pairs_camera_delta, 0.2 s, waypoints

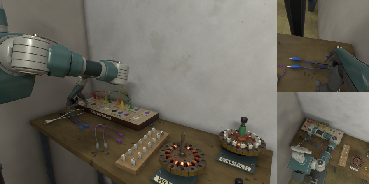R -340 98 992, 29 94 18, -89 33 -32, 41, tips 15 9 117, 15 86 118, 6 43 74, -10 40 66, -21 39 60. Base. Camera 439, -3 -96 -28

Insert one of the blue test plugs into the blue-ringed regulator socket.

position x=+8 y=+20 z=-22 rotation rx=-7.7 ry=-5.0 rz=-1.6 grip=+1 thumb thumb_x=+0 thumb_y=+0 thumb_z=+0 middle middle_x=+0 middle_y=+1 middle_z=-1 ring ring_x=+0 ring_y=+0 ring_z=+0 little little_x=+0 little_y=+0 little_z=+0 | base forward=+0 left=+0 turn_left=+0.0
